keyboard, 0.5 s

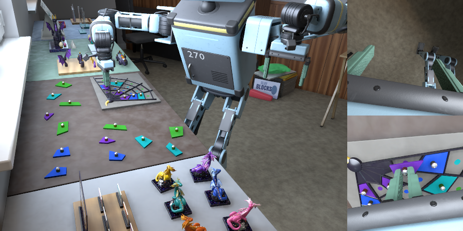R -310 527 1334, 1 100 0, -50 1 87, 11. L 385 338 945, 0 100 0, -84 0 55, 110. Base. Camera 1388, 1 46 89, 100 -3 0

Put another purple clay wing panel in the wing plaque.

R> a1 f9 w1 x3
